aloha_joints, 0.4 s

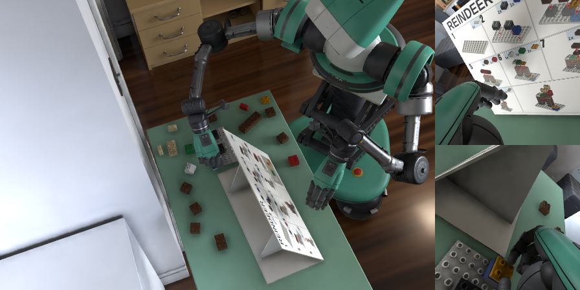R joints 80 61 -61 96 94 -61 -29, 594 -224 36, 0 0 -100, 56 83 0, 10, tips 17 28 106, 18 63 108, 6 43 74, -10 40 66, -21 39 59. L joints 61 27 -23 123 29 -114 36, 543 155 151, 0 0 -100, -100 0 0, 96, tips 15 12 123, 21 -106 124, 4 -106 125, -13 -107 122, -28 -104 102. Torso joints 105. Base. Camera 1229 416 1546, -39 -37 -84, -59 80 -8
[1.062, 0.467, -0.403, 2.155, 0.512, -1.994, 0.635, 1.00, 0.015, 0.012, 0.123, 0.021, -0.106, 0.124, 0.004, -0.106, 0.125, -0.013, -0.107, 0.122, -0.028, -0.104, 0.102, 1.390, 1.061, -1.065, 1.672, 1.637, -1.065, -0.505, 0.10, 0.017, 0.028, 0.106, 0.018, 0.063, 0.108, 0.006, 0.043, 0.074, -0.010, 0.040, 0.066, -0.021, 0.039, 0.059, 0.105, 0.000, 0.000, 0.000]

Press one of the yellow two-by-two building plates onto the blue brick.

[1.063, 0.466, -0.405, 2.152, 0.511, -1.993, 0.634, 1.00, 0.015, 0.012, 0.123, 0.021, -0.106, 0.124, 0.004, -0.106, 0.125, -0.013, -0.107, 0.122, -0.028, -0.104, 0.102, 1.376, 1.054, -1.070, 1.662, 1.629, -1.051, -0.516, 0.03, 0.018, 0.033, 0.104, 0.019, 0.057, 0.106, 0.006, 0.043, 0.072, -0.010, 0.040, 0.064, -0.021, 0.039, 0.058, 0.105, 0.000, 0.000, 0.000]
